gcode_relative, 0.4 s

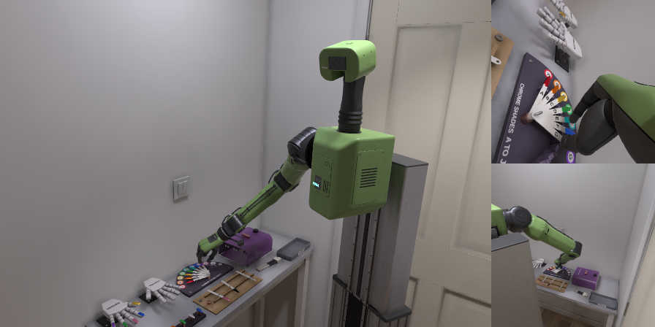R 294 -547 72, 10 -35 -93, 99 4 9, 11, tips 15 29 125, 15 66 126, 7 43 75, -10 40 66. Base. Camera 749 803 902, -41 -87 -26, -91 42 3

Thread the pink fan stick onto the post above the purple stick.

G91 G1 X-0.4 Y0.5 Z4.4 A0.1 B0.3 C0.0 S11.0
